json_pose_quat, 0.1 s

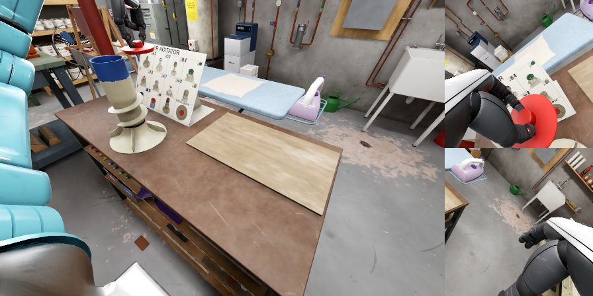R 397 -368 421, 0 0 -100, 100 0 0, 96, tips 15 -12 123, 21 106 124, 4 106 125. L 511 551 339, 1 0 -100, -99 -17 -1, 12, tips 16 -28 124, 16 -65 126, 7 -45 63. Base. Head 33 42. Camera 180 46 429, 62 41 -67, 55 -84 0
{"right": {"position": [0.397, -0.368, 0.421], "rotation": [0.000, 0.707, 0.708, 0.001], "gripper": 0.096, "thumb": [0.015, -0.012, 0.123], "index": [0.021, 0.106, 0.124], "middle": [0.004, 0.106, 0.125]}, "left": {"position": [0.511, 0.551, 0.339], "rotation": [0.000, -0.764, 0.645, -0.004], "gripper": 0.012, "thumb": [0.016, -0.028, 0.124], "index": [0.016, -0.065, 0.126], "middle": [0.007, -0.045, 0.063]}, "base": [0.000, 0.000, 0.000], "head": [0.577, 0.733]}

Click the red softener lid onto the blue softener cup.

{"left": {"position": [0.478, 0.599, 0.346], "rotation": [0.001, -0.765, 0.645, -0.001], "gripper": 0.000, "thumb": [0.016, -0.041, 0.121], "index": [0.017, -0.053, 0.122]}, "head": [0.575, 0.732]}
